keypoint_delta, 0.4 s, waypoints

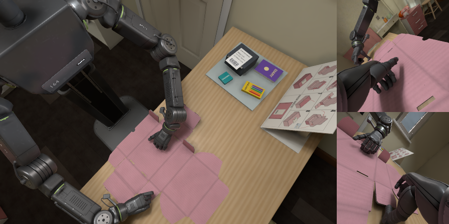R -166 868 -58, 33 93 15, 85 -36 39, 29, tips 13 11 91, 13 68 91, 5 37 62, -8 34 55, -18 33 50. L -106 884 184, -2 100 -5, 67 5 74, 0, tips 56 -75 72, 19 -48 96, 4 -45 97, -10 -45 97, -25 -44 85. Base. Camera 1669, -8 93 35, 100 8 0

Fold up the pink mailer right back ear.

R492479503546485521531473514t504501500i500500501m500500500r500500500l500500500 L502512502502499507496499500t500500500i500498501m500493507r500498501l499500500 B500500500
